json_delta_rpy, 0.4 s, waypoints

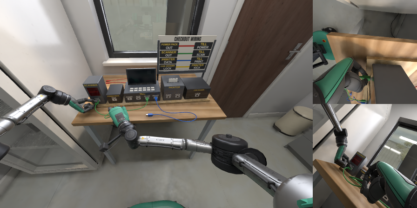R 542 176 873, 67 37 -64, 55 32 77, 0, tips 18 39 107, 20 51 108, 7 45 63, -10 43 56, -22 42 51. L 677 319 850, 59 -78 -21, 33 -1 95, 0, tips 10 -40 122, 16 -57 126, 7 -45 62, -10 -43 56, -22 -42 51. Base. Head -6 34. Camera 145 -8 1292, 74 -8 -67, -10 -99 1

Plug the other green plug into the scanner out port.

{"right": {"position": {"x": 1.6, "y": -0.3, "z": -1.0}, "rotation": {"roll": 0.0, "pitch": 0.1, "yaw": 0.0}, "thumb": {"thumb_x": 0.5, "thumb_y": 10.4, "thumb_z": -6.1}, "index": {"index_x": 1.3, "index_y": -9.9, "index_z": -7.0}, "middle": {"middle_x": 0.0, "middle_y": -0.2, "middle_z": 0.2}, "ring": {"ring_x": -0.1, "ring_y": 0.3, "ring_z": -0.1}, "little": {"little_x": 0.5, "little_y": -0.2, "little_z": 0.3}}, "left": {"position": {"x": 8.0, "y": -3.6, "z": 2.4}, "rotation": {"roll": -0.1, "pitch": 2.2, "yaw": 0.4}, "thumb": {"thumb_x": 9.2, "thumb_y": -29.3, "thumb_z": -15.1}, "index": {"index_x": 7.9, "index_y": 35.7, "index_z": -20.8}, "middle": {"middle_x": 0.0, "middle_y": 0.0, "middle_z": -0.1}, "ring": {"ring_x": -0.3, "ring_y": 0.5, "ring_z": -0.2}, "little": {"little_x": 0.7, "little_y": 0.8, "little_z": 0.4}}, "base": {"forward": 0.2, "left": 0.0, "turn_left": 0.0}}
